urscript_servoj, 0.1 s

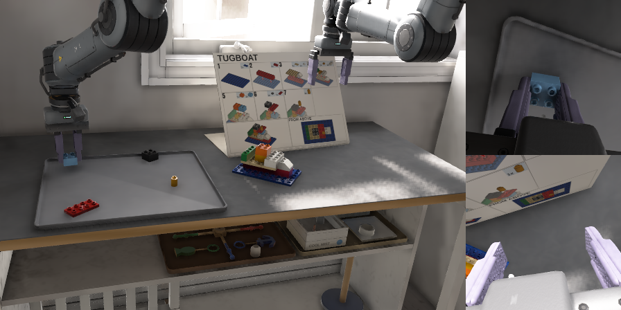R joints 9 0 0 91 0 -101 0, 486 -246 210, 0 0 -100, 0 -100 0, 94. L joints 11 14 23 55 -24 -69 6, 428 472 41, 0 0 -100, 15 -99 0, 30. Torso joints 680. Base. Camera -666 417 486, 88 -30 -38, -30 -95 6
servoj([0.1596, 0.0007, -0.0016, 1.5950, 0.0045, -1.7543, -0.0030]) # right
rq_move(0) # right
servoj([0.1917, 0.2454, 0.4025, 0.9611, -0.4177, -1.2054, 0.0972]) # left
rq_move(173) # left
set_torso([0.680])
set_base([0.000, 0.000, 0.0000])

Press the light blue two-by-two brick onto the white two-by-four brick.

servoj([0.1119, 0.1657, 0.4270, 1.1799, -0.4410, -1.3269, 0.1610]) # left
rq_move(255) # left
set_base([0.000, 0.000, 0.0001])
